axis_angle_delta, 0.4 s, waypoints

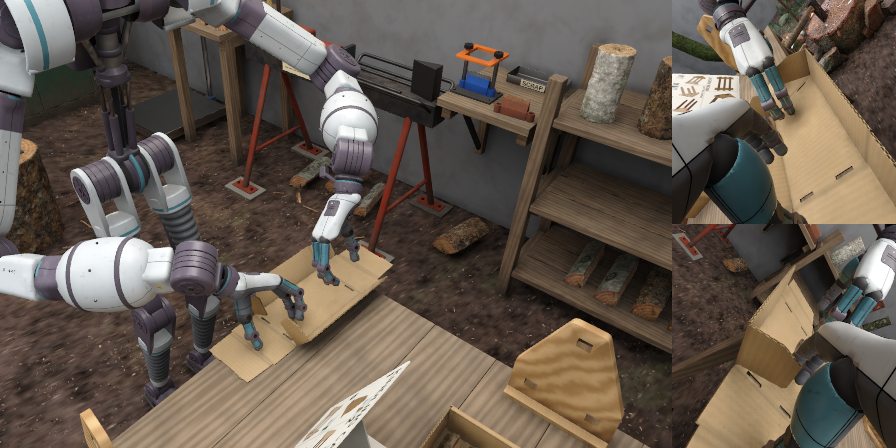R 577 -94 824, 43 2 -90, 4 100 4, 88, tips 21 3 153, 30 112 155, 6 113 155. L 590 112 865, 36 2 -93, -7 100 -1, 77, tips 21 -10 153, 30 -107 155, 5 -107 155. Base. Camera 1210 -672 1772, -50 61 -62, 77 64 1

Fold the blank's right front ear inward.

right position: 0.2 -0.1 -1.6; rotation: -0.85 0.52 -0.03 1.0; gripper: 8.8; thumb: 0.2 0.1 0.0; index: 0.2 0.1 0.0; middle: 0.0 0.0 0.0
left position: 5.7 7.6 1.6; rotation: 0.04 0.75 0.66 17.6; gripper: 6.8; thumb: 0.0 -0.6 0.0; index: 0.0 0.5 0.0; middle: 0.0 0.4 -0.1
base: 0.0 0.0 0.0
